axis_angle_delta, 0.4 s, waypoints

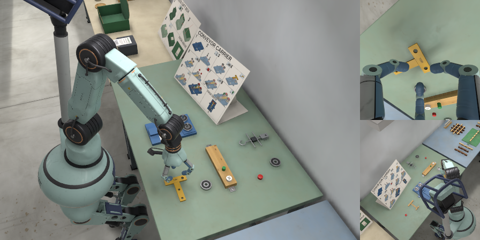R 270 -270 51, 4 -9 -100, 86 51 -1, 46, tips 0 -33 136, 26 15 133, -26 15 132. Base. Camera 45 -961 1105, 23 66 -72, 94 -33 0

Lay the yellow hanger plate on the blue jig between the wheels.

position: -0.3 -0.6 -3.6; rotation: 0.86 0.40 -0.31 6.2; gripper: 4.7; thumb: 0.0 0.1 -0.3; index: 0.1 0.1 0.0; middle: -0.1 0.1 0.0
